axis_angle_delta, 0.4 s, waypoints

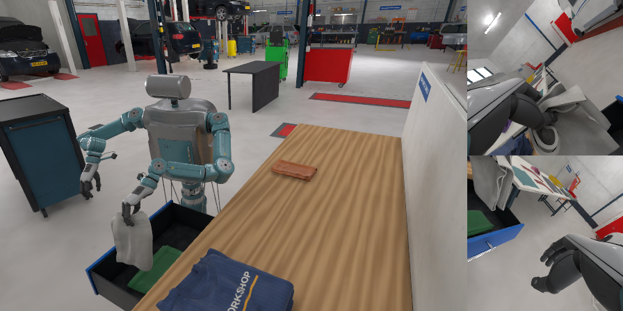R 493 -256 933, 0 0 -100, 100 0 0, 36, tips 15 21 125, 21 72 125, 4 73 125. L 673 79 975, 37 -5 -93, -92 14 -37, 3, tips 21 -36 125, 21 -56 126, 2 -53 124. Base. Camera 1293 662 1623, -86 -25 -45, -27 96 -3

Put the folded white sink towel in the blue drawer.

right position: 0.0 0.0 0.0; thumb: 0.0 -0.1 0.0
left position: 1.3 -0.4 -12.8; rotation: 0.08 0.17 -0.98 4.1; gripper: 0.0; thumb: 0.0 -3.9 -2.1; index: -0.1 2.7 -1.4; middle: 0.2 1.1 -0.6
base: 0.0 0.0 0.0
